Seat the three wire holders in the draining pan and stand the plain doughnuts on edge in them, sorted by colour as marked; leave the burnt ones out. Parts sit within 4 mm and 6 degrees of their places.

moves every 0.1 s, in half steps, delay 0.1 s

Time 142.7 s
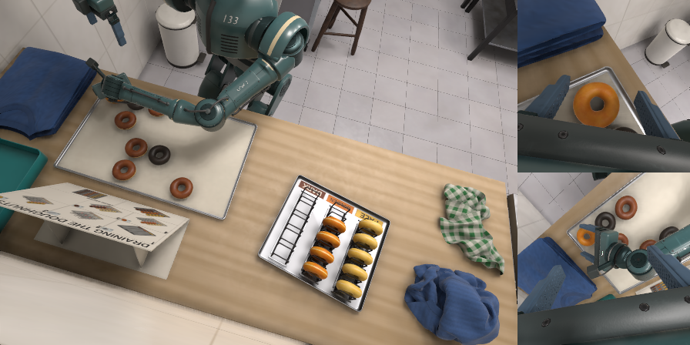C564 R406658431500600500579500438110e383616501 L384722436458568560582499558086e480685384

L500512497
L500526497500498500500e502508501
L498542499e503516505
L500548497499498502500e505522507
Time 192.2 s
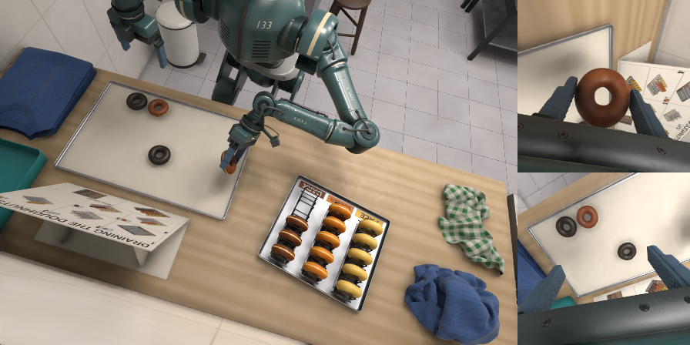C564 R435658411500600500589500455110e398616476 L500705350458571444469430435068e596677371

L595492452530442538500
L594492453529442537500
L595494455528442539500
L597494456528442539500
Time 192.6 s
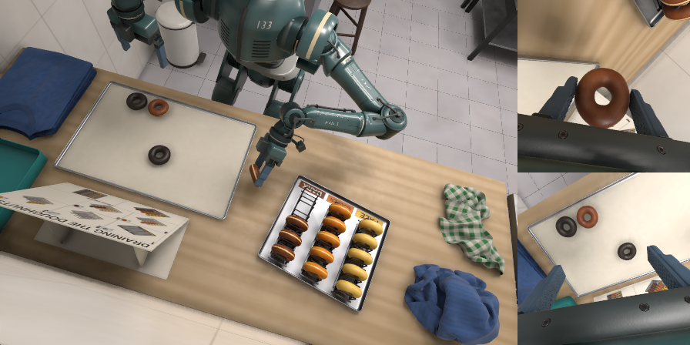C564 R434658411500600500589500455110e398616476 L521704340462572442522446419068e616672384

L599492460526442540500
L599494463526442540500
L599500466526442540500
L595506467525442539500
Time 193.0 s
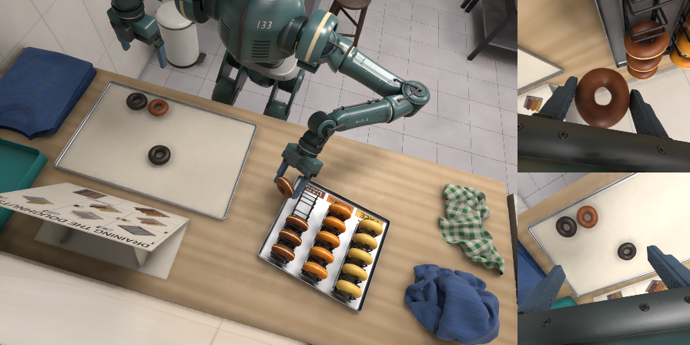C564 R435658411500600500589500455110e398616476 L543703332466573440569476432068e629662399

L583522473520452532500
L565534479515464526500
L537536487508478515500
L515530494503490505500
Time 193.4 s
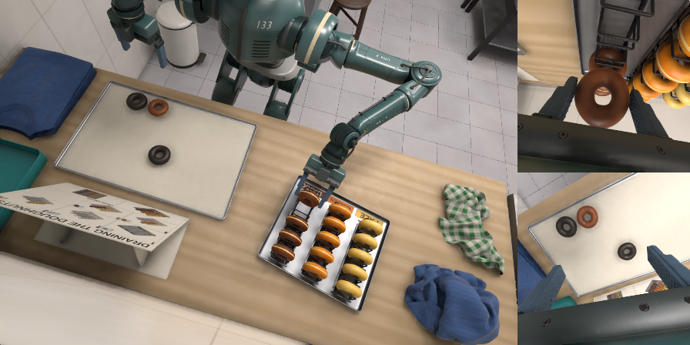C564 R435658411500600500589500455110e398616476 L558709327469573439588499453068e632656407

L503516500
hold
hold
hold
hold
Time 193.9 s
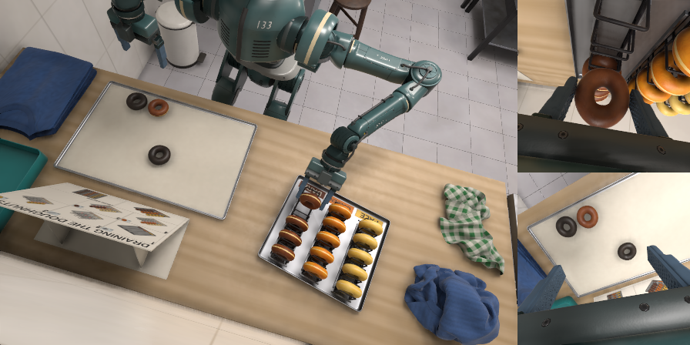C564 R435658411500600500589500455110e398616476 L558711327469573439589499454068e632656407

hold
hold
L497500500
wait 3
L498508496
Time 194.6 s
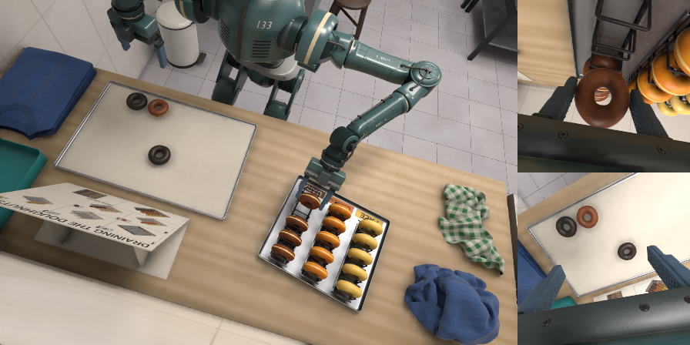C564 R435658411500600500589500455110e398616476 L558711327469573439589499454068e632656406

L495520493
L495536491502500501500
L496546492
L497546495
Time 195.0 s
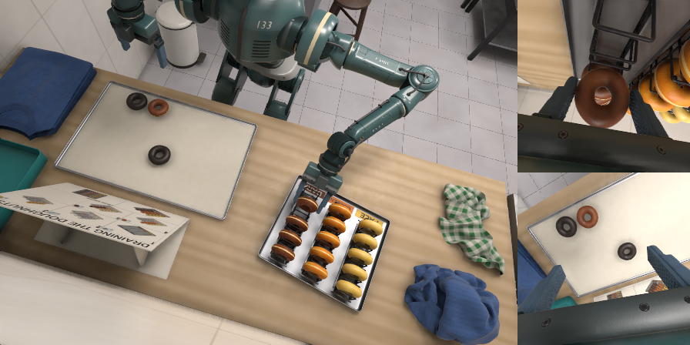C564 R435658411500600500589500455110e398616476 L556718325469573440589500454068e631659403

L498542499
L500532500
L502526501500500500518
L500514500
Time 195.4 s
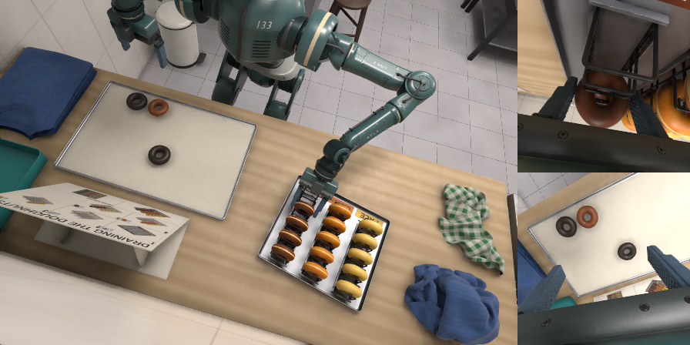C564 R435658411500600500589500455110e398616476 L556726325469573440589500454073e630661401

hold
hold
hold
hold
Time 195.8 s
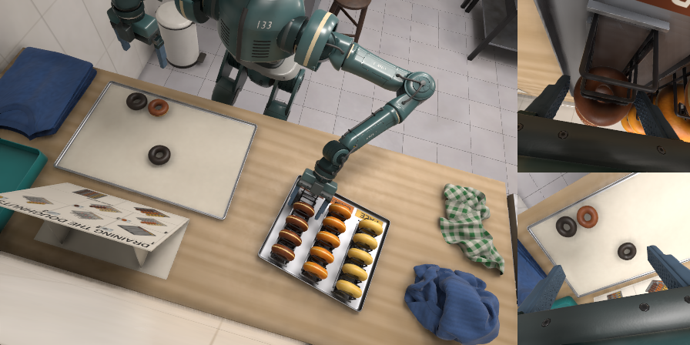C564 R435658411500600500589500455110e398616476 L556726325469573440589500454086e630661401

L500486500
L500470500
L500442500
L499420502499500502500
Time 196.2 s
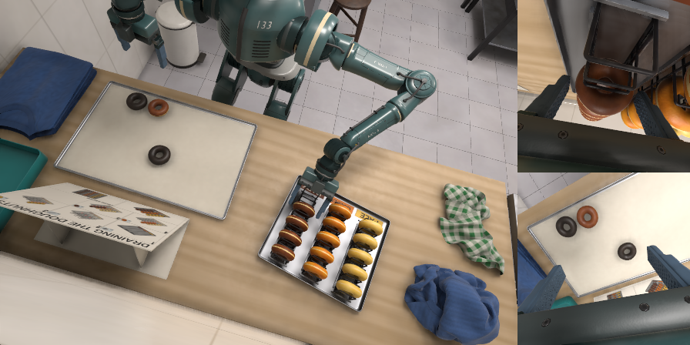C564 R435658411500600500589500455110e398616476 L556719325469573440589500454086e631659403

L491418508501500506500
L478428520504500514500e508494515
L452450545511500530500
L428470567517500545500
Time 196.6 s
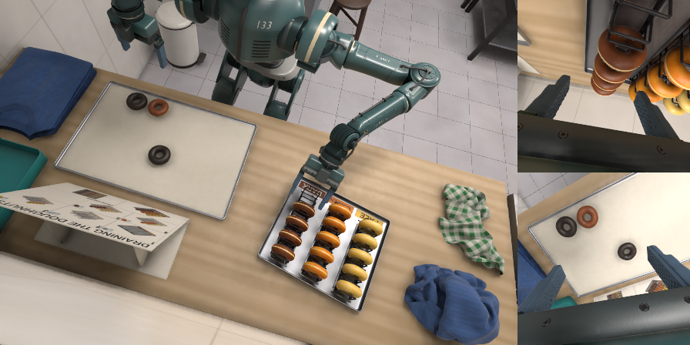C564 R435658411500600500589500455110e398616475 L551704330460571442588513455086e633657407

L415488580526500553500
L408498585536502554500
L408504585544506550500
L408508588548508545500
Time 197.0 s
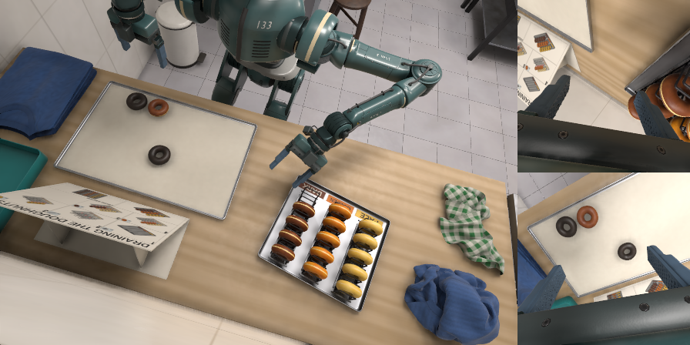C564 R435658411500600500589500455110e398616476 L531703349433562460574556463086e633657407

L407508586553508539500
L407508584560510532500
L407508584562512523500
L405506582564512514500
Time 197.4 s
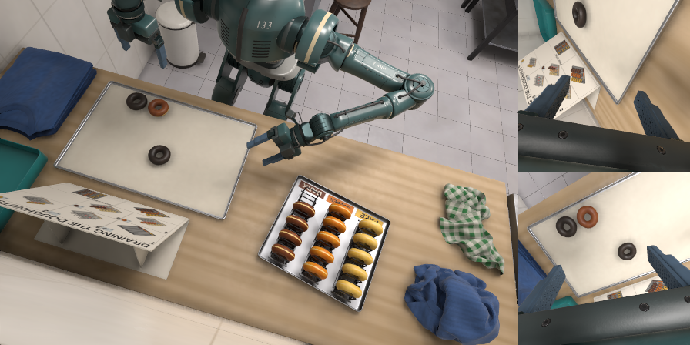C564 R435658411500600500589500455110e398616476 L510705367416554491555583491086e627665396

L405506579563512506500e435558425
L405508579561514499500e416556422
L402508580559514489500e399554421
L400508576557514482500e383550425
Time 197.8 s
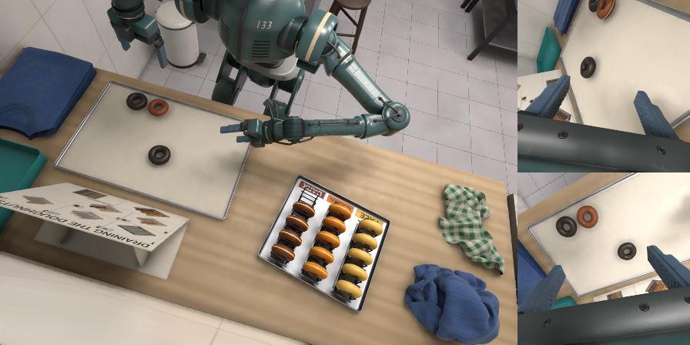C564 R435658411500600500589500455110e398616476 L488706385418551524556579525086e609678379

L397508573550512477500e368540434
L396508572544510472500e357526443
L394508570537510465500e345510454
L392508566532510462500e338498469
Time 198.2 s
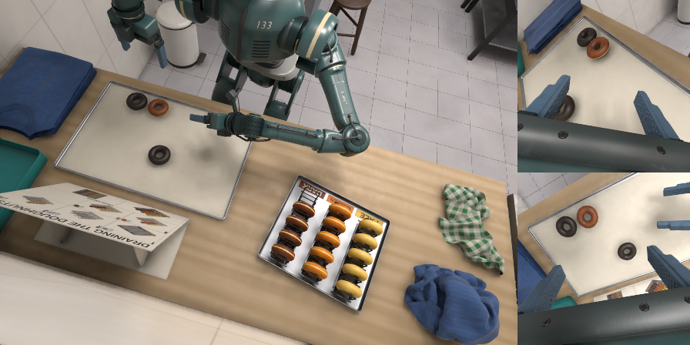C564 R435658411500600500589500455110e398616475 L465708401432555549573552543086e577684366

L390510567526508459500
L390512567519506459500
L389516564515504458500
L395522560512502461500
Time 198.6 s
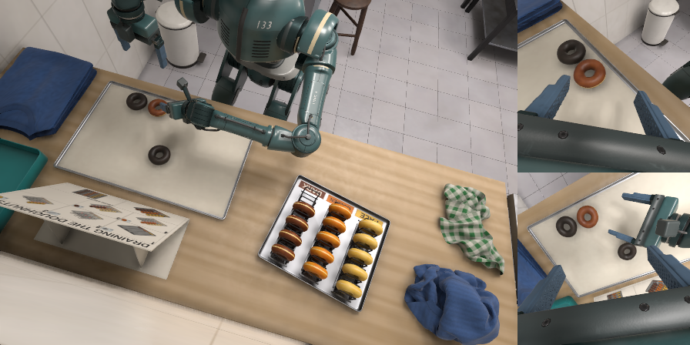C564 R435658411500600500589500455110e398616475 L441711415455564562587518545086e540681367

L414532550507500470500
L436540535504500477500
L465538517
L487530503500498497500
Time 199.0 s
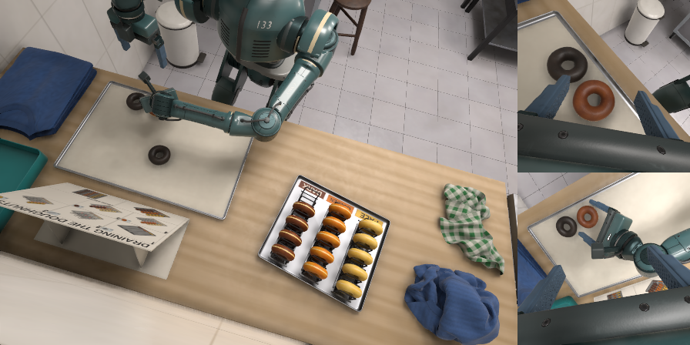C564 R434658411500600500589500455110e398616475 L426719424467568566589500545086e519681377

L500518497
L501508498
hold
hold
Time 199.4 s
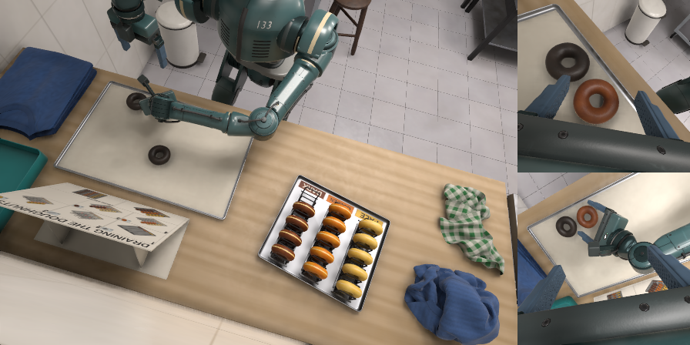C564 R435658411500600500589500455110e398616476 L426721424467568565589499546086e519683378

L496512502
L493526502
L495542503e495514509
L496550502
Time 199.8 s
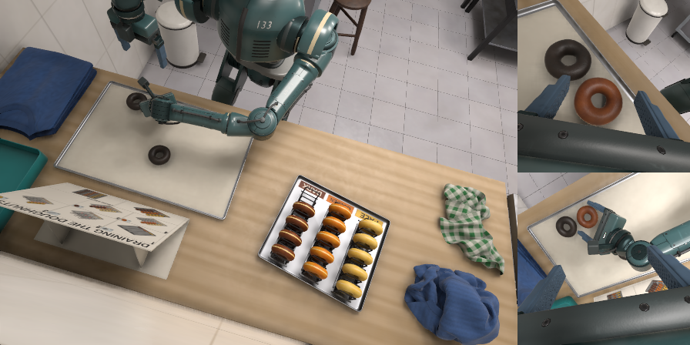C564 R434658411500600500589500455110e398616476 L425727424467568565589500546086e518685379

L499544502
L500532500499500502484
L500518500
L500508500500500500500
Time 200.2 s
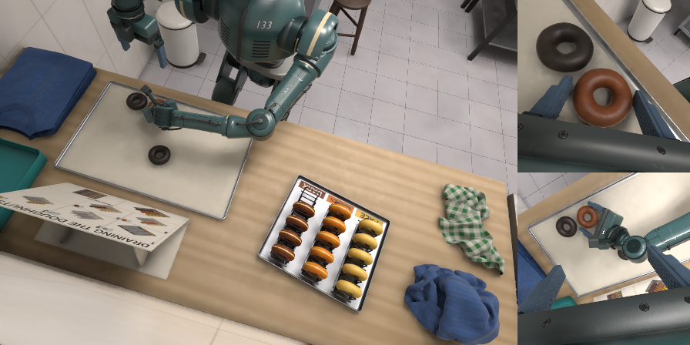C564 R435658411500600500589500455110e398616476 L425734424467568565589500545076e518688381

hold
L500504500500500500493
hold
hold
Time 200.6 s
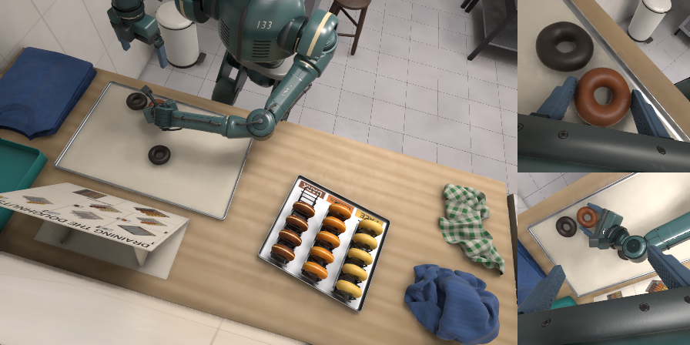C564 R435658411500600500589500455110e398616476 L425734424467568565589501545069e518689381

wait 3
L500504500500500500496
L500504500500500500509
L500502500498500499497
hold
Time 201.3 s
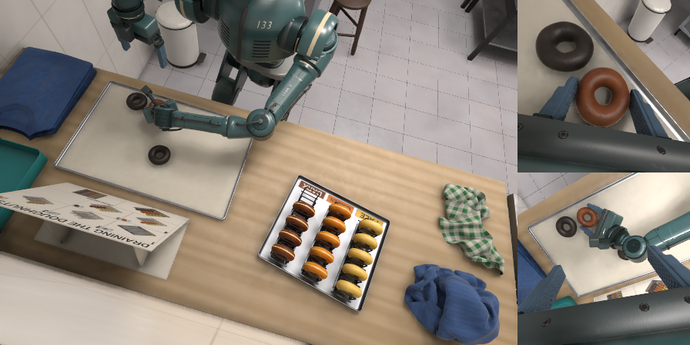C564 R435658411500600500589500455110e398616476 L425734424467568565589501545068e518689381

L500500500500500500509
L500500500501500498497
L500500500501498498496
L500500500500498500509
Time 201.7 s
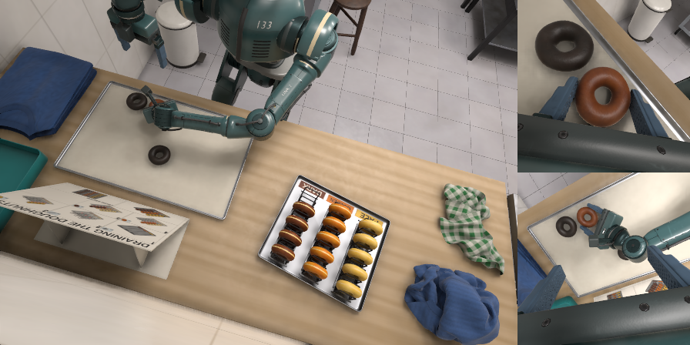C564 R435658411500600500589500455110e398616476 L425734424467568565589500545068e518689381

hold
L500500500500502500497
hold
hold
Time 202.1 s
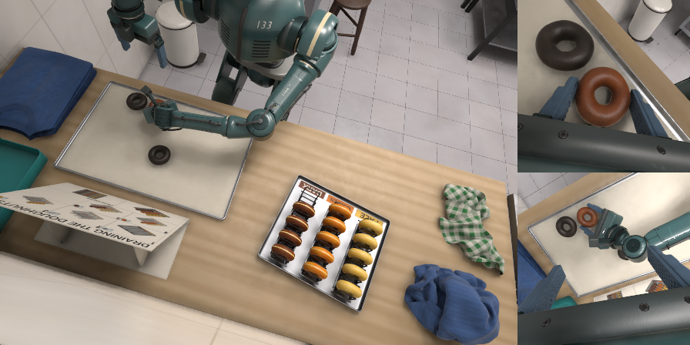C564 R435658411500600500589500455110e398616476 L425734424467568565589500545068e518689381

L500500500500498500509
hold
L500500500500500500497
L500500500500502500509
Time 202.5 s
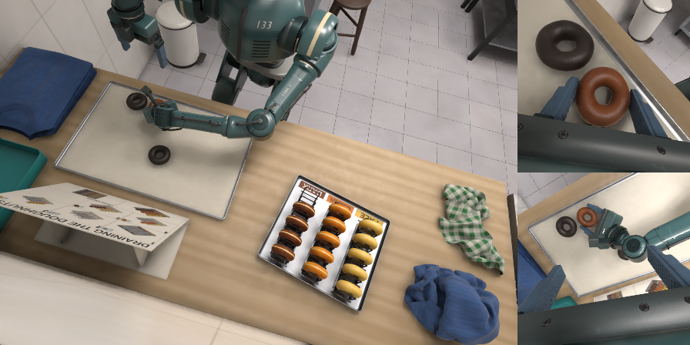C564 R435658411500600500589500455110e398616476 L425734424467568565589500546067e518689381

L500500500500500500509
L500494500
L500482500
L501460498
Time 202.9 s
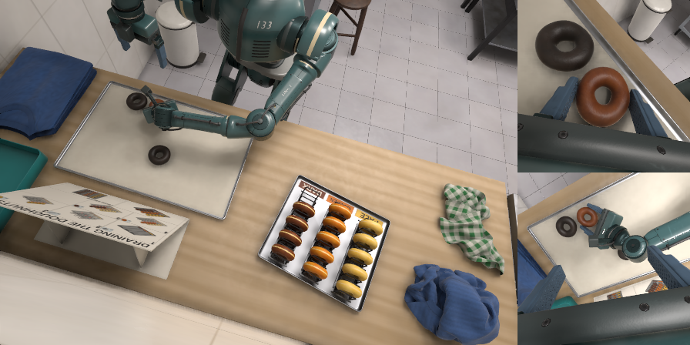C564 R435658411500600500589500455110e398616476 L425733424467568565589500546067e518688380

L504434495500500503500
L517422483495500509500
L542424459487500518500e562458448
L562438435478500529500e597462437
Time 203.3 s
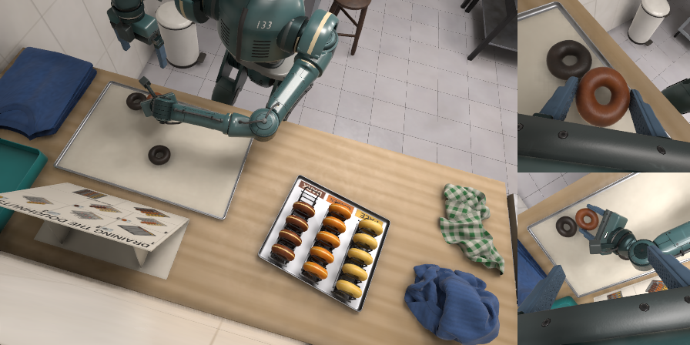C564 R434658411500600500589500455110e398616476 L430717420461569561588509546067e525680373

L578458419473502535500e617478444
L586474413469502534500e631486456
L589486410463500532500e632488470
L591490410459500531500e635484482
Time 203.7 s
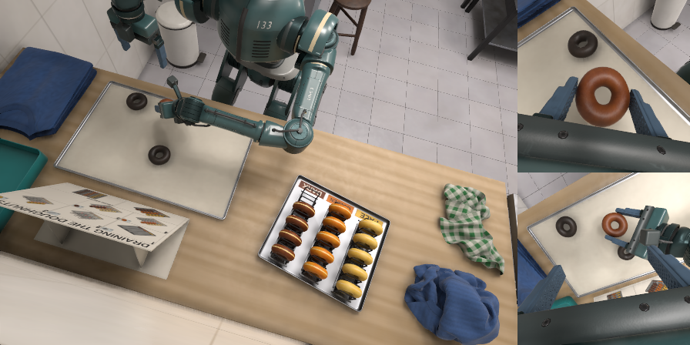C564 R435658411500600500589500455110e398616476 L446710403445569547583538541067e553676363

L594492412457500527500
L595494415455500520500
L596492416452500514500
L599492419450502510500
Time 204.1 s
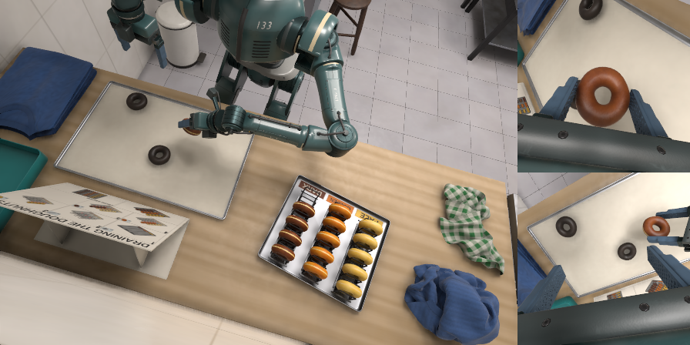C564 R435658411500600500589500455110e398616476 L467708384432570523574564523067e582672364

L602494421450502507500
L607494425451500503500e611474551
L607492431450500497500
L609494435451500490500
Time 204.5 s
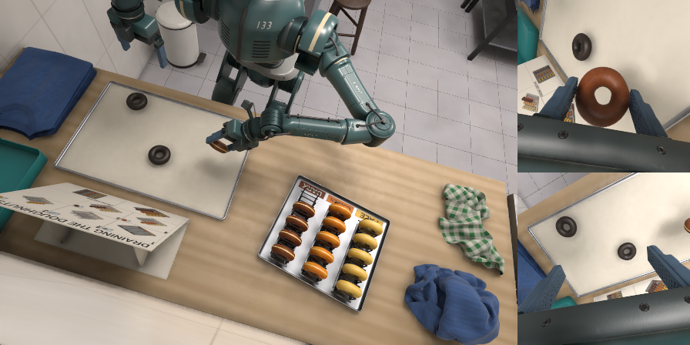C564 R435658411500600500589500455110e398616476 L493706365430571493571570492067e607667376

L614494439452500486500
L618494443454502483500
L620494450455502478500
L622492454457500474500
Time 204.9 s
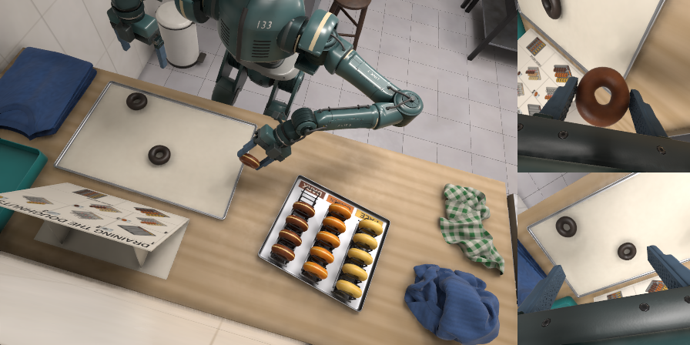C564 R435658411500600500589500455110e398616476 L516705354437572471577556471067e625663393

L622492456459500471500
L624494458464502468500
L624500458467502465500e535488579
L616510461471502466500e523490569
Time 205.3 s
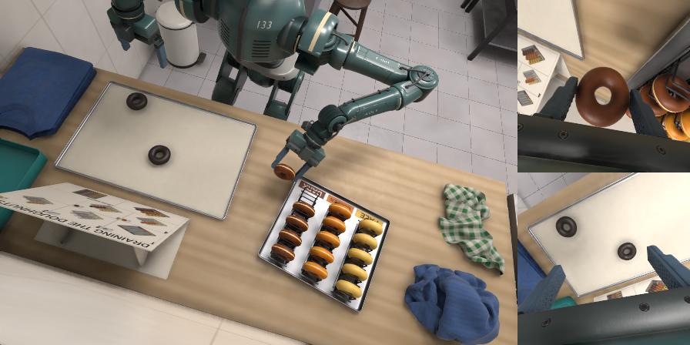C564 R435658411500600500589500455110e398616476 L544703345453573450587526457067e635659413

L597522469479502469500e516492550
L570532478486500476500
L538532485493500486500
L512524495
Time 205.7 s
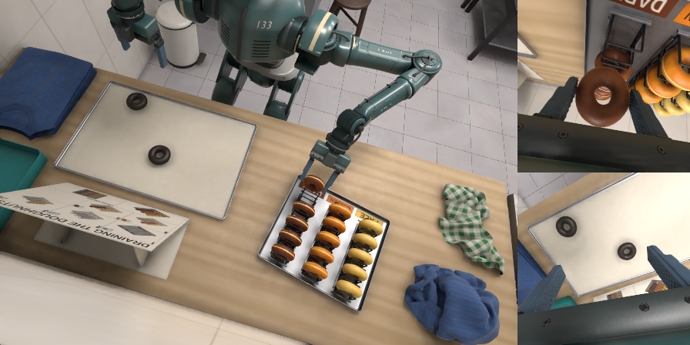C564 R435658411500600500589500455110e398616476 L563709339468573440589501454067e637657420

L503510500
L500502500500498500500
hold
hold
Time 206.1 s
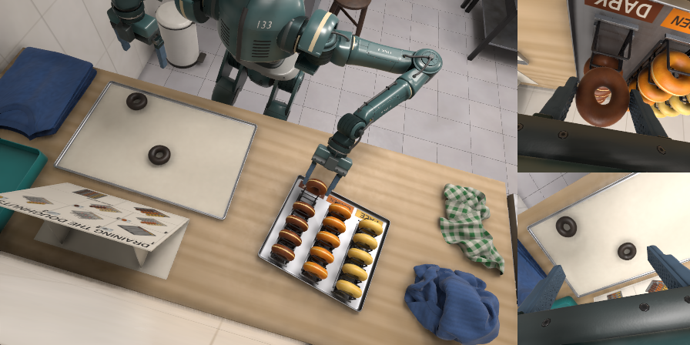C564 R435658411500600500589500455110e398616476 L564711338469573439589500454067e637657420

L497508497
L497520495
L498536493
L498544493
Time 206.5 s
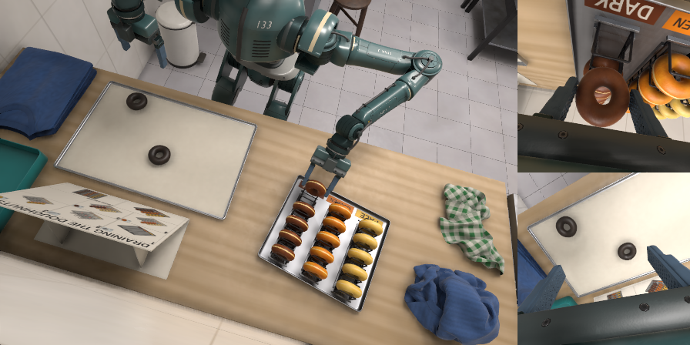C564 R435658411500600500589500455110e398616476 L563714338469573440589500454067e637658417

L498546496
L500542497
L500532500
L499524502500498500519
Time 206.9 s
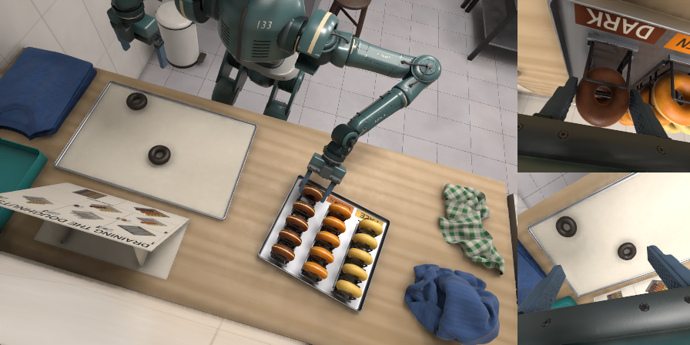C564 R435658411500600500589500455110e398616476 L563724337469573440589500454067e635658414

L500514500
hold
hold
hold
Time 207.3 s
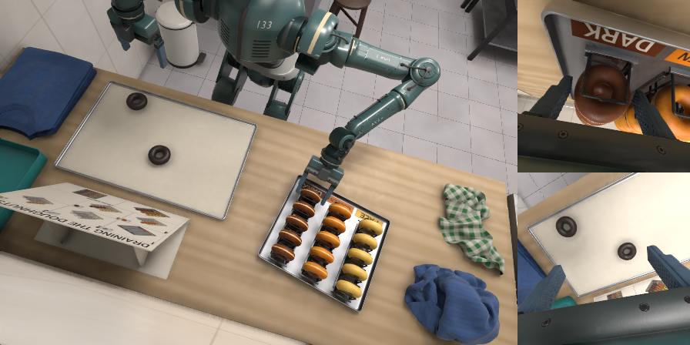C564 R435658411500600500589500455110e398616476 L563726337469573439589500455086e635659413

L500500500
hold
hold
L500486500500500500503
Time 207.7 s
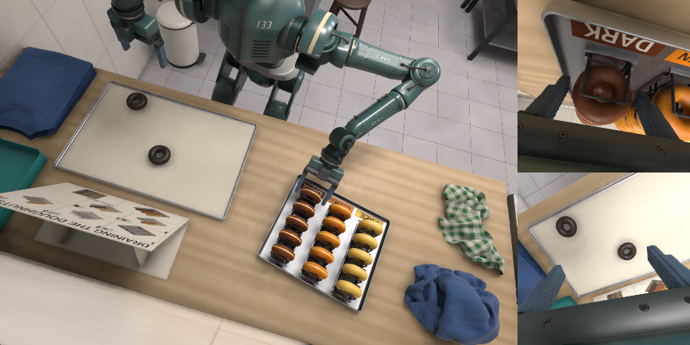C564 R435658411500600500589500455110e398616476 L563726337469573439589500455086e635659413

L500468500500500500514
L500440500
L501416498502498501512
L506404490510488513500e508500522
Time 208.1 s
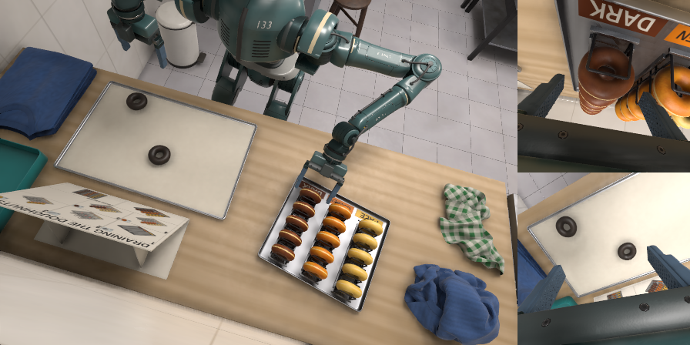C564 R435658411500600500589500455110e398616476 L563714337469573439590501456108e636657417

L512402479521474528500e502510507
L516412469533460541500
L519426461543448549500
L520438457545442548500
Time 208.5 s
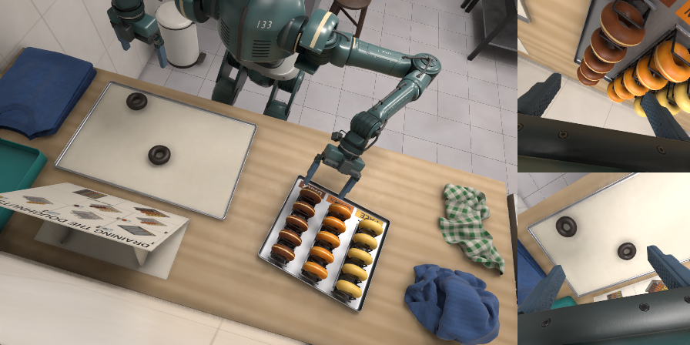C564 R435658411500600500589500455110e398615476 L567694330464577447593534487108e636659415

L522442455547440547500
L524444455549438544500
L524446455550438540500
L523448454550436537500
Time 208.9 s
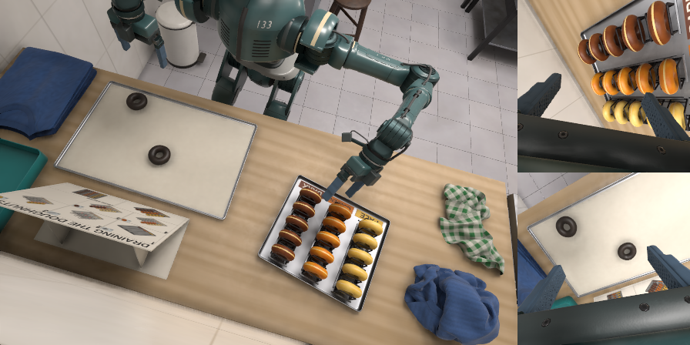C564 R435658411500600500589500455110e398615476 L572682320460582459569557545108e631659404

L524446452551434532500
L526448454551434530500
L525446451551430527500
L525448451550428521500
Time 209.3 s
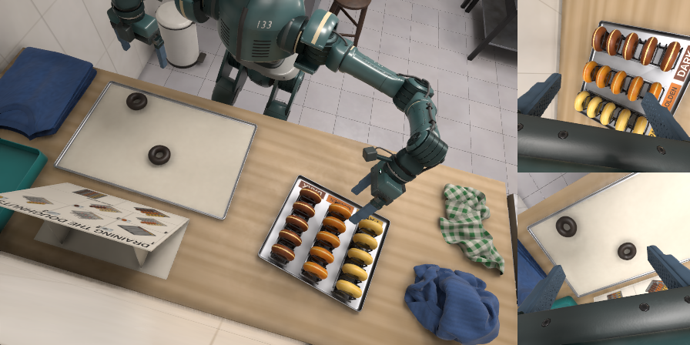C564 R435658411500600500589500455110e398615476 L577670310458586471520540589108e622658389

L525448451550430518500
L524454455544436513500
L521462463538444508500
L516474474525460505500
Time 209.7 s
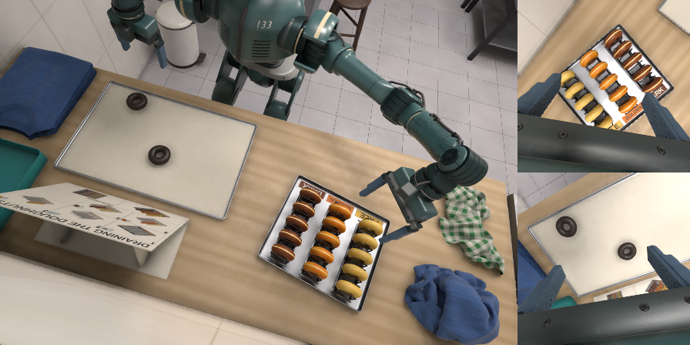C564 R435658411500600500589500455110e398615476 L582659301459589482471506595108e606649375

L510484485514476502500
L506492492
hold
L501500498498498499500
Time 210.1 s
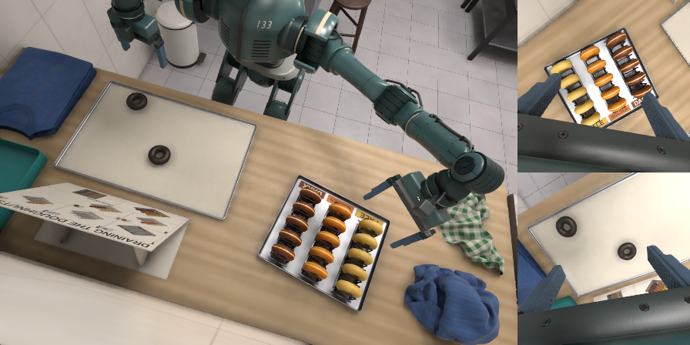C564 R434658411500600500589500455110e398615476 L583657299460590483461500592108e601645373

hold
hold
hold
hold
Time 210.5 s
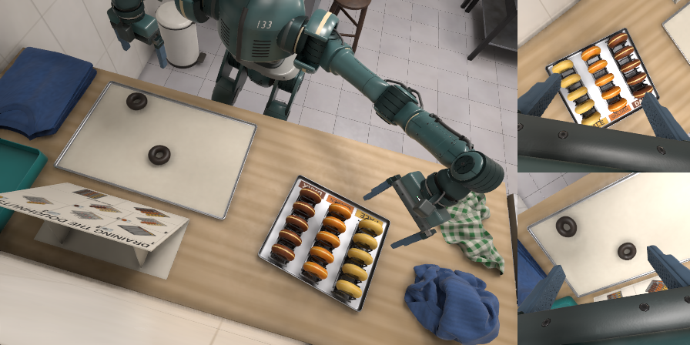C564 R435658411500600500589500455110e398615476 L583657299460590483460500592108e601646373

hold
hold
hold
hold
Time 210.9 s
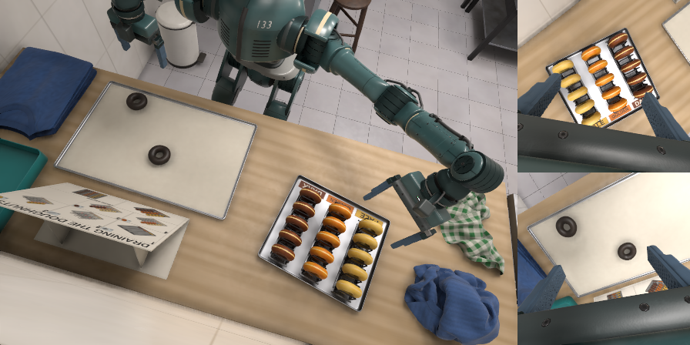C564 R435658411500600500589500455110e398615476 L584657299460590483460500592108e601646373

hold
hold
hold
hold
